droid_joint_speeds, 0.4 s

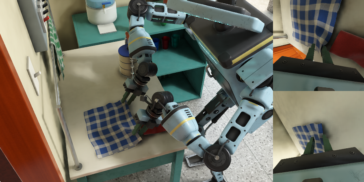R joints 132 20 -125 114 -127 63 19, 529 -84 170, 55 1 -84, -84 0 -55, 27. L joints 79 31 -63 116 29 -96 -23, 533 123 170, 55 0 -84, -84 0 -55, 24. Torso joints 389. Base. Camera 723 850 1145, -19 -70 -69, -96 29 -3

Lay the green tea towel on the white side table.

[0.25, 0.04, 0.07, 0.24, 0.05, 0.17, 0.08, 0.75, 0.14, 0.00, 0.08, 0.24, 0.03, -0.25, 0.05, 0.78, -0.005, 0.000, 0.000, 0.000]
